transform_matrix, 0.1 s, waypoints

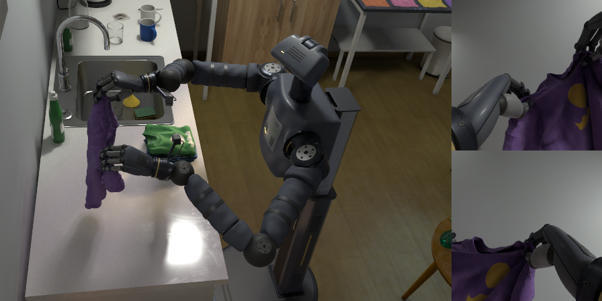R 692 15 455, 80 15 -58, 57 10 82, 0, tips 16 47 121, 21 59 126, 4 56 124, -12 53 122, -27 55 109. L 684 172 376, 81 -44 -39, -52 -23 -82, 0, tips 18 -44 122, 22 -59 126, 4 -56 124, -13 -52 121, -28 -55 109. Base. Camera 697 1313 1434, -23 -71 -66, -97 21 11
right matrix: -0.185 0.569 0.801 0.692 0.983 0.103 0.154 0.015 0.005 0.816 -0.578 0.455; gripper: 0.000; thumb: 0.016 0.047 0.121; index: 0.021 0.059 0.126; middle: 0.004 0.056 0.124; ring: -0.012 0.053 0.122; little: -0.027 0.055 0.109
left matrix: -0.270 -0.520 0.811 0.684 -0.869 -0.230 -0.437 0.172 0.414 -0.823 -0.390 0.376; gripper: 0.000; thumb: 0.018 -0.044 0.122; index: 0.022 -0.059 0.126; middle: 0.004 -0.056 0.124; ring: -0.013 -0.052 0.121; little: -0.028 -0.055 0.109
base: 0.000 0.000 0.000

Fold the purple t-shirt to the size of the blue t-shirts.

right matrix: -0.272 0.567 0.778 0.697 0.962 0.155 0.223 0.017 0.006 0.809 -0.588 0.450; thumb: 0.017 0.059 0.115; index: 0.020 0.046 0.121; middle: 0.004 0.053 0.123; ring: -0.012 0.054 0.122; little: -0.027 0.056 0.109
left matrix: -0.344 -0.547 0.763 0.694 -0.908 -0.014 -0.419 0.194 0.240 -0.837 -0.492 0.396; thumb: 0.018 -0.058 0.116; index: 0.021 -0.045 0.121; middle: 0.004 -0.052 0.122
base: 0.000 0.000 0.001
